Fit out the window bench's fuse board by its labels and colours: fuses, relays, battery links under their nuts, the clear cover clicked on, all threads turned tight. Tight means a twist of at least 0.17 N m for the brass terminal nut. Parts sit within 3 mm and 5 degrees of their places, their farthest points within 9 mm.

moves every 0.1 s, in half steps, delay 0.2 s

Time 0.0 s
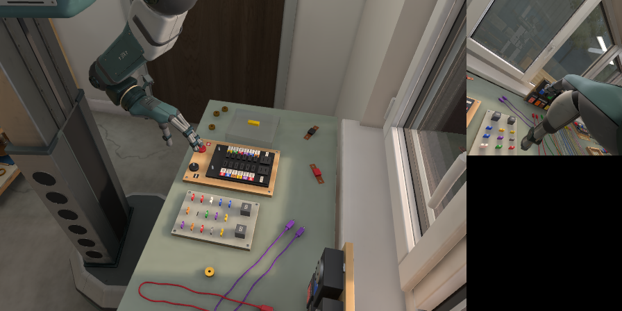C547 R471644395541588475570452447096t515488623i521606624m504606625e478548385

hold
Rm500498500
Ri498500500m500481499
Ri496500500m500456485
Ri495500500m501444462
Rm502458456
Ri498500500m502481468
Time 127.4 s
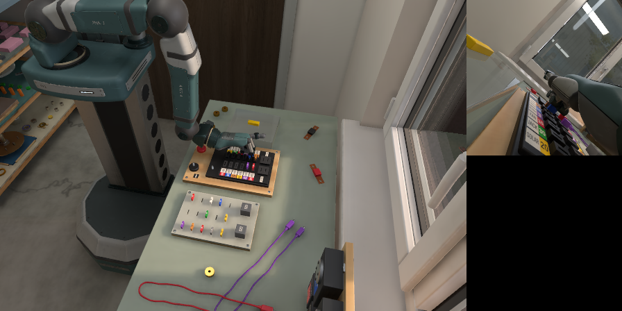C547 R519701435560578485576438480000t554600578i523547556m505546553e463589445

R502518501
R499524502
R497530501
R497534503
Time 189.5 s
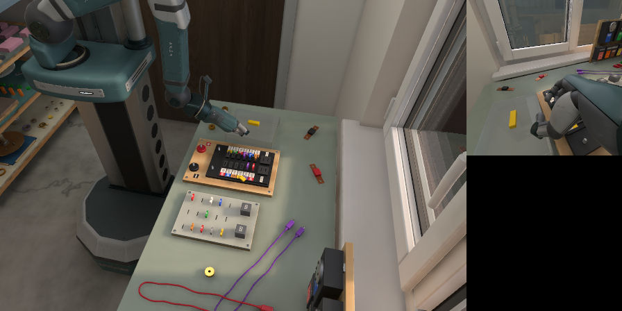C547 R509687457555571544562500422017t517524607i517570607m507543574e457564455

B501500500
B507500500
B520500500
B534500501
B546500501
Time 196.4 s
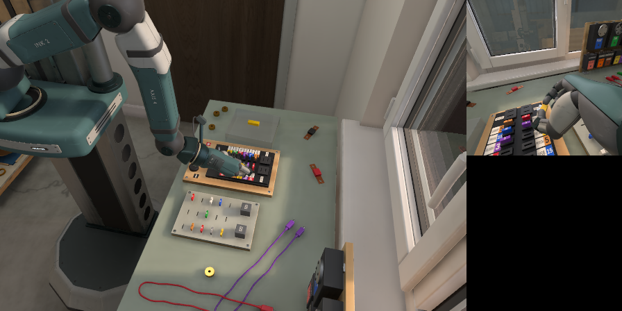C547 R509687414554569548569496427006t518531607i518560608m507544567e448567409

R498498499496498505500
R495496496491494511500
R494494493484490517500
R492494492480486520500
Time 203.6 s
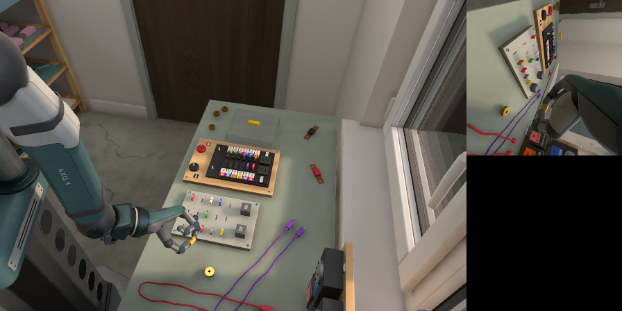C547 R478682353568564464546501589006t518531607i518560608m507544567e425557341

R500500500 B500500560
B500500549
B500500538
B500500525
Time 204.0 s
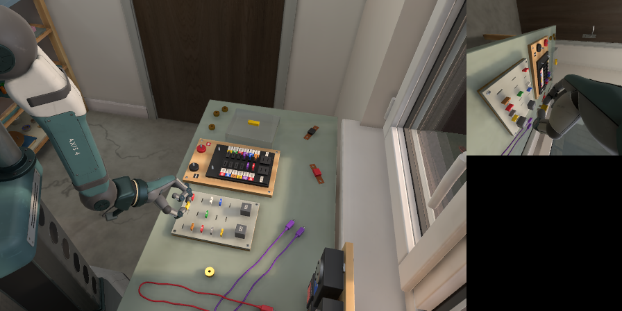C547 R473682377573564478528501596006t518531607i518560608m507544567e422557355

R501500498 B500500512
hold
hold
hold
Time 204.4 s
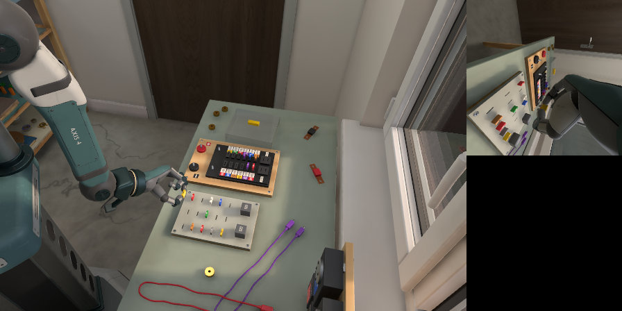C547 R470682384575564483522501598006t518531607i518560608m507544567e421557361

R499514502
R500532504
R503554508500498500500
R502570510
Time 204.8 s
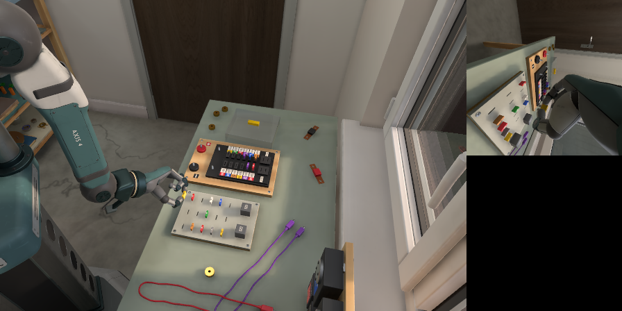C547 R470684384575564483522501598006t518531607i518560608m507544567e421558361

R500562509
R499540506
R498520504
R498506504
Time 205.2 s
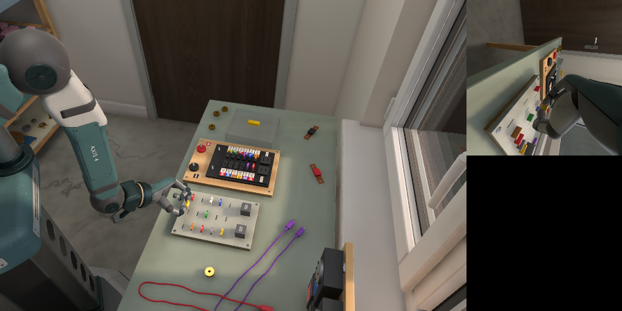C547 R471697386575564483521501598006t518531607i518560608m507544567e426570365

hold
R500498500500500500500
hold
hold
R498506499
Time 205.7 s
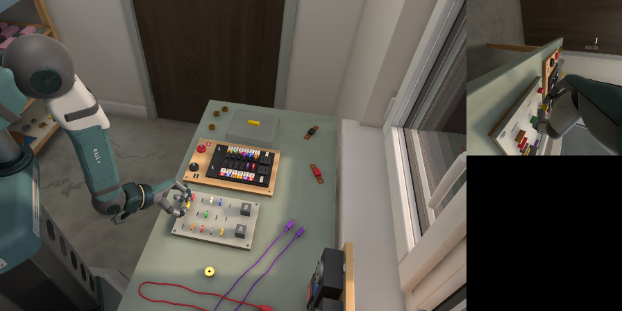C547 R471698386575564483521501598006t518531607i518560608m507544567e427573365

R496510500
R494512499
R496510498
hold
hold
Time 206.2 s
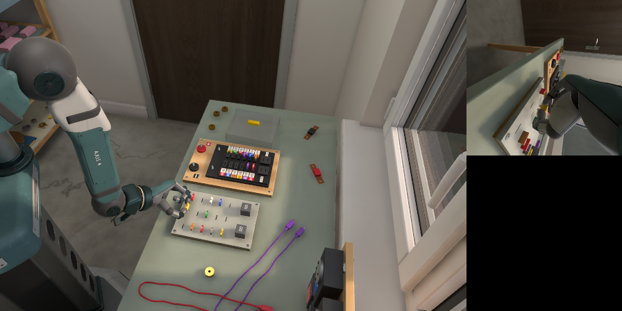C547 R470700386575564484521501598006t518531607i518560608m507544567e427574366

hold
R498504499
R498506499
R497508501
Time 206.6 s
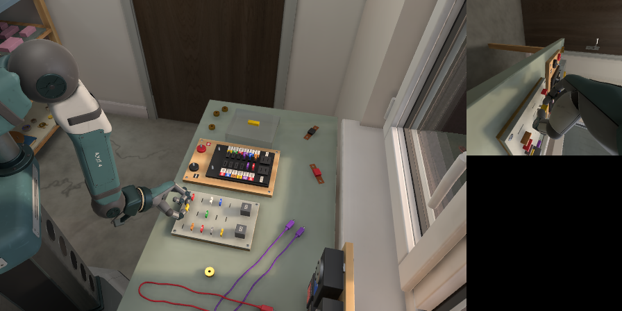C547 R470701386575564484521501598006t518531607i518560608m507544567e427575366

R497508501
hold
hold
hold
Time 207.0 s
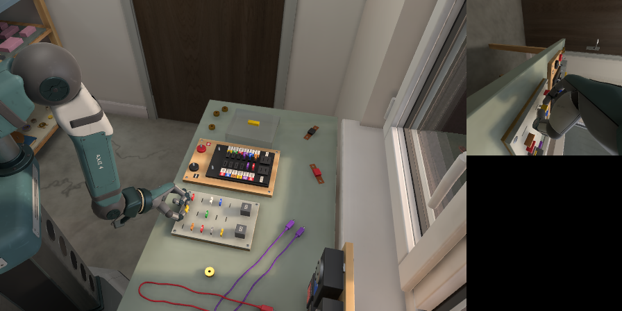C547 R469702386575564484521501598006t518531607i518560608m507544567e428577366

R500500500
R503502499
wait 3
R497500501
R497502501
R498504499
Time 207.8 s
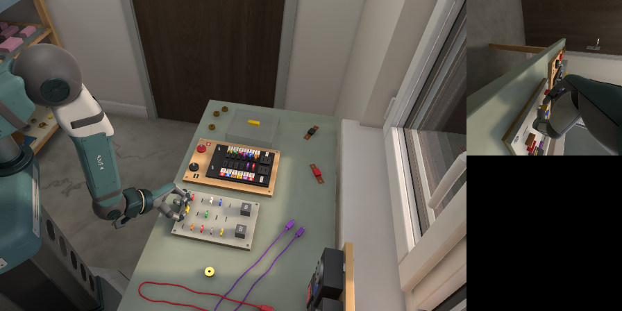C547 R470703386575564484521501598006t518531607i518560608m507544567e428577366

hold
R498502499
R500502500
R500502500
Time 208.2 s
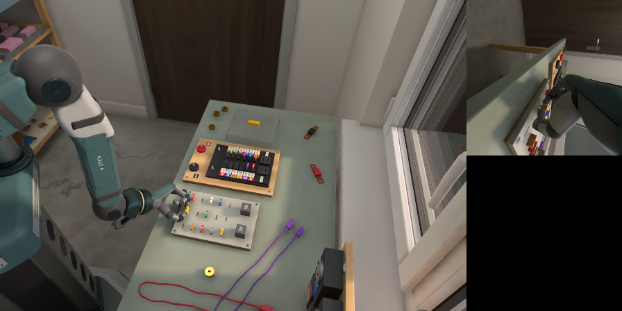C547 R470703386575564484521501598006t518531607i518560608m507544567e428578366

hold
hold
R499502502
R499504502
R499504502
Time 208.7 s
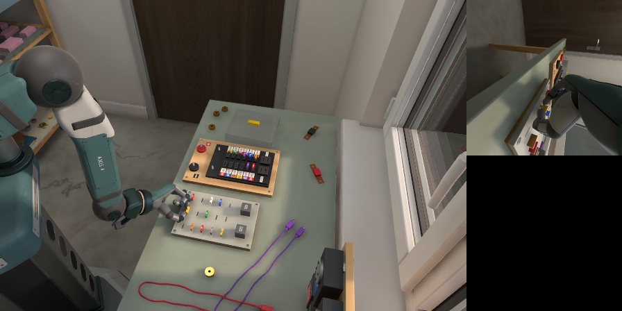C547 R470704386575564484521501598006t518531607i518560608m507544567e428578367

hold
R500502500
hold
R500502500t501502498i501496499
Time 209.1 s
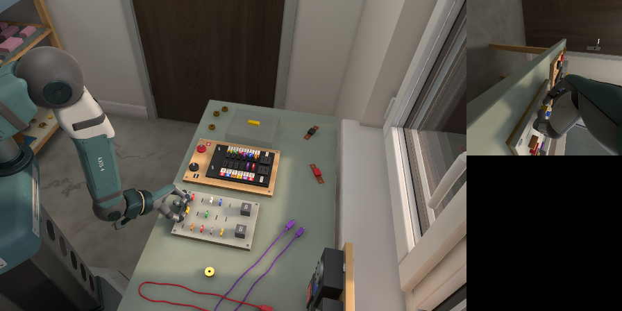C547 R469704386575564484520501598006t518531607i518560608m507544567e428579367

hold
Rt501502499i501497499
Rt500501500i500499500
Rt500499500i500501500
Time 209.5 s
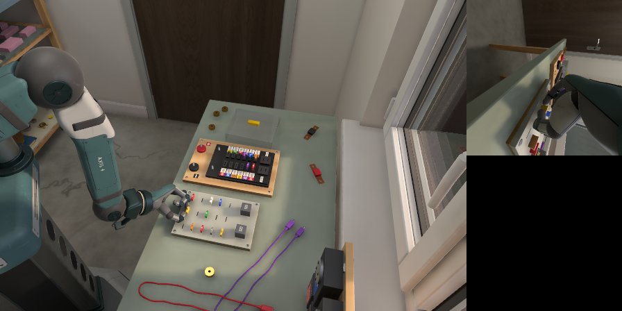C547 R469704386575564484521501598006t518531606i518561609m507544567e428579367

Rt499496501i499503500
Rt499494501i499506500
Rt499491501i498511499m500500503
Rt500491500i499510499m500500505
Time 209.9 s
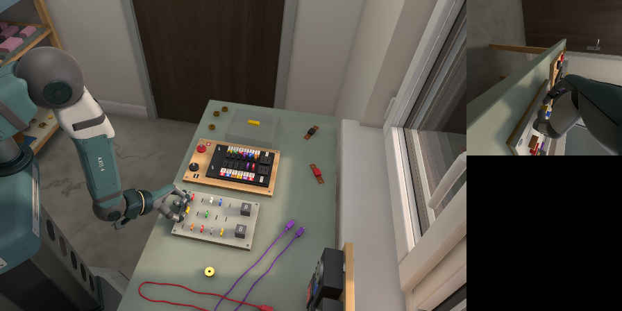C547 R469704386575564484521501598007t517530607i518561608m507544567e428579367

Ri499508499m500500505
Rt501496499i500501500m500500504
Ri500498500
Rt500500499
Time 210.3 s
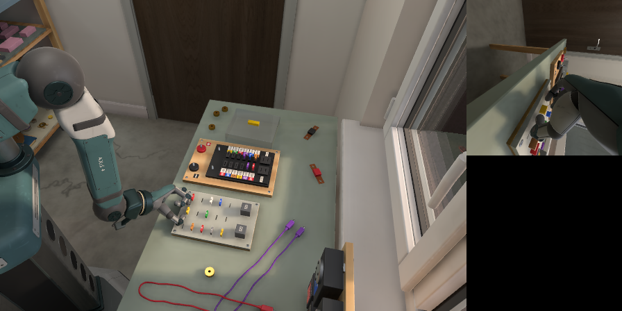C547 R469705386575564484520501598022t516521607i517572607m507544571e428579367

R500494500t501501500i500498500
R500486500t500502500
R500474500t500504500
R498464499t500504500
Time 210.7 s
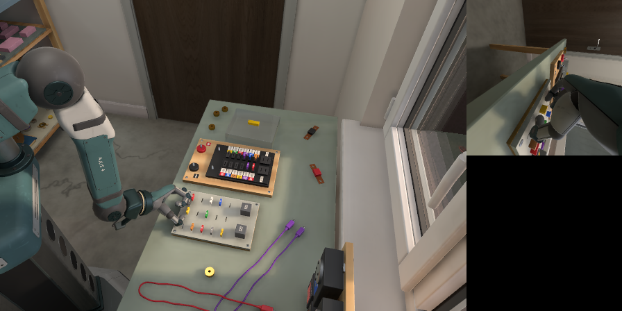C547 R469704386575564484520501598022t517520606i517570607m507544574e428579367

R500450500
R500444500
R500454500
R500472500
